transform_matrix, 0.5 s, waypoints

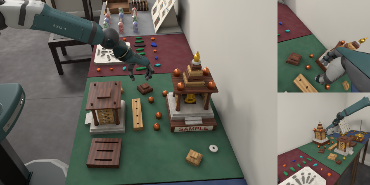R 687 140 173, -2 1 -100, 99 17 -2, 43, tips 15 18 125, 23 76 126, 6 76 126. Base. Camera 685 -630 766, -1 75 -66, 100 -2 -4
matrix: -0.169 0.985 -0.020 0.687 0.985 0.169 0.015 0.140 0.018 -0.017 -1.000 0.173; gripper: 0.043; thumb: 0.015 0.018 0.125; index: 0.023 0.076 0.126; middle: 0.006 0.076 0.126
base: 0.000 0.000 0.000

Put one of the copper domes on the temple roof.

matrix: -0.214 0.977 0.001 0.734 0.977 0.214 0.007 0.167 0.007 0.002 -1.000 0.083; gripper: 0.026; thumb: 0.015 0.030 0.123; index: 0.023 0.067 0.125; middle: 0.006 0.068 0.124
